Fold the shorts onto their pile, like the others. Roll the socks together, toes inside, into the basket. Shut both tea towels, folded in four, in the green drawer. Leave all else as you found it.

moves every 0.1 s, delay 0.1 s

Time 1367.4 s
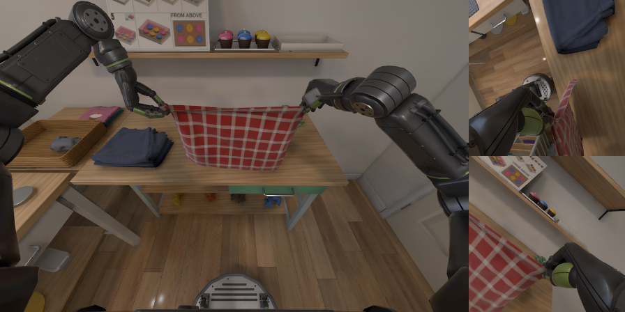C546 R555564357497591542492458590000t514548624i523552626m503550627r487547621l472549609e616569281 L447564359577562517553424538000t516455623i523448626m505453626r488453622l472451609e397540293 E500546

hold
hold
hold
hold
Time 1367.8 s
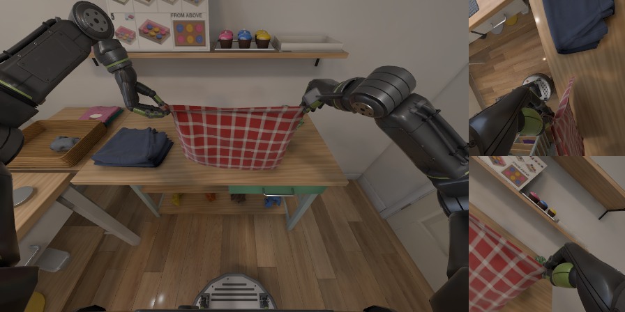C546 R555564357497591542492458590000t514548624i523552626m503550627r487547621l472549609e616569281 L447564359577562517553424538000t516455623i523448626m505453626r488453622l472451609e397540293 E500546

hold
hold
hold
hold
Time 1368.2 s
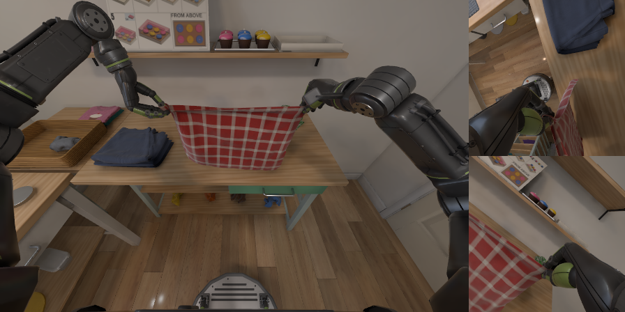C546 R555564357497591542492458590000t514548624i523552626m503550627r487547621l472549609e616569281 L447564359577562517553424538000t516455623i523448626m505453626r488453622l472451609e397540293 E500546

hold
hold
hold
hold
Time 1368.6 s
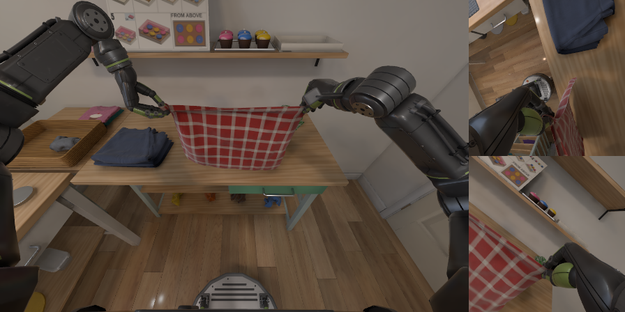C546 R555564357497591542492458590000t514548624i523552626m503550627r487547621l472549609e616569281 L447564359577562517553424538000t516455623i523448626m505453626r488453622l472451609e397540293 E500546

hold
hold
hold
hold
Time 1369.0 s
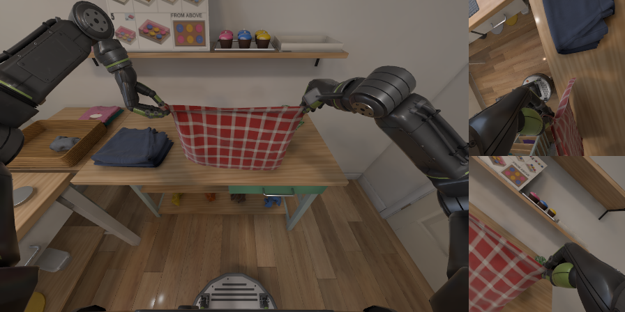C546 R555564357497591542492458590000t514548624i523552626m503550627r487547621l472549609e616569281 L447564359577562517553424538000t516455623i523448626m505453626r488453622l472451609e397540293 E500546

hold
hold
hold
R501498493499500500500 L501498492500499500500e497497498
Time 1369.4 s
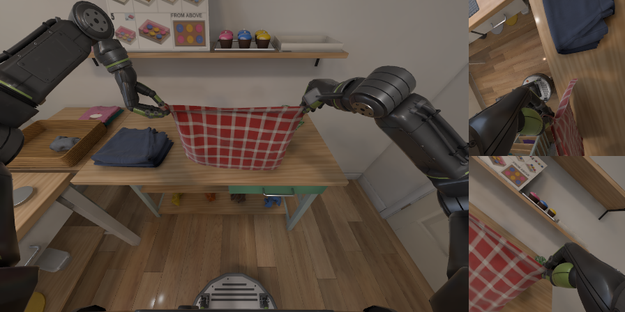C546 R555564357497591542492458590000t514548624i523552626m503550627r487547621l472549609e616569281 L447564359577562517553424538000t516455623i523448626m505453626r488453622l472451609e397540293 E500546

R501497488498501500500 L502497486e492492492
R501496485498501500500 L501496484
R501496484498501500500 L501496483499500500500
R501497480497501500500 L501497479
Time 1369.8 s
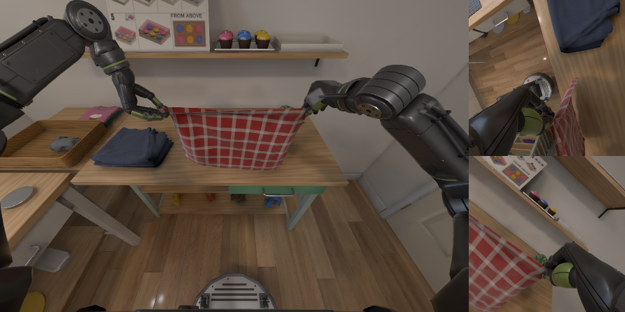C546 R556563353497592540493460591000t514548624i523553626m503550627r487547621l472549609e617568280 L448563354577562518552424538000t516455623i523448626m505453626r488453622l472451609e394538291 E500546

R501498477495502500500 L501499475e487498487
R501499475495501500500 L500500473e485495483
R500499474495501500500 L500499473e485497482
R501498474495501500500 L500499472
